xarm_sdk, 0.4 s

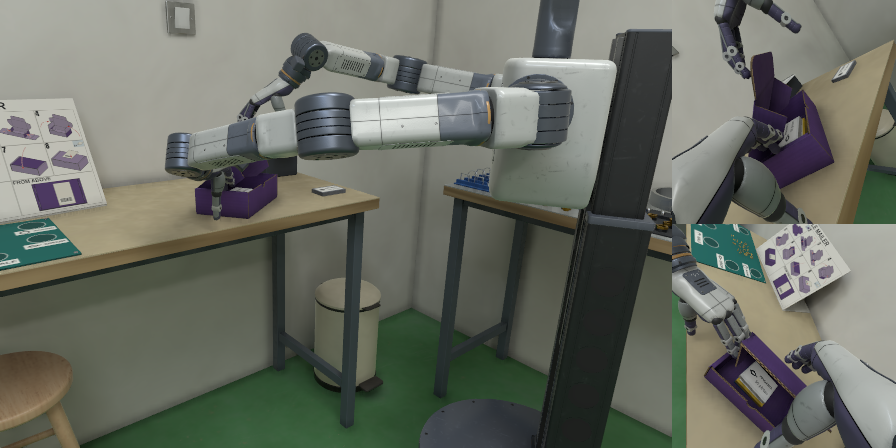R 675 -4 1011, 0 -1 -100, 95 32 -1, 96, tips 16 -12 123, 21 106 124, 4 106 125, -12 107 121, -28 105 102. L 712 142 880, 11 -42 -90, -22 87 -44, 95, tips 15 13 123, 21 -104 125, 5 -90 127, -12 -104 122, -28 -103 103. Camera 98 1114 1186, 31 -90 -31, -94 -34 3
right.set_servo_cartesian([674.9, -3.5, 1011.3, -179.7, 0.3, 109.0])
right.set_gripper_position(850)
right.move_thumb(15.5, -11.8, 123.2)
right.move_index(20.7, 105.8, 123.8)
right.move_middle(4.0, 106.0, 125.3)
right.move_ring(-12.3, 106.6, 121.2)
right.move_little(-28.3, 104.7, 102.0)
left.set_servo_cartesian([711.5, 141.6, 879.8, -153.9, 0.2, -165.4])
left.set_gripper_position(837)
left.move_thumb(14.8, 12.7, 122.8)
left.move_index(20.6, -103.7, 124.8)
left.move_middle(5.4, -89.9, 127.1)
left.move_ring(-12.4, -104.2, 122.4)
left.move_little(-27.5, -103.2, 102.9)

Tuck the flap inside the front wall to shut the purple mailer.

right.set_servo_cartesian([675.6, -3.0, 1010.3, -179.7, 0.4, 109.0])
right.move_thumb(15.6, -11.5, 122.7)
right.move_index(20.6, 105.6, 123.8)
right.move_middle(3.3, 105.6, 124.9)
right.move_ring(-12.3, 106.8, 121.2)
right.move_little(-28.4, 104.1, 101.8)
left.set_servo_cartesian([714.1, 147.1, 854.7, -156.9, -0.1, -164.9])
left.set_gripper_position(724)
left.move_thumb(14.8, 12.6, 122.9)
left.move_index(20.6, -105.7, 123.8)
left.move_middle(3.7, -89.3, 126.7)
left.move_ring(-12.5, -108.2, 121.4)
left.move_little(-27.8, -104.4, 101.9)
